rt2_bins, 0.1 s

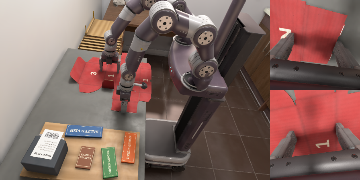R 492 -43 895, 0 -1 -100, -100 0 0, 94. L 377 215 894, 0 -3 -100, 1 100 -3, 94. Base. Camera 376 849 1636, -5 -71 -71, -99 -5 11

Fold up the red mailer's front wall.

0 128 128 128 128 128 128 0 128 128 132 128 128 128 1 128 128 128
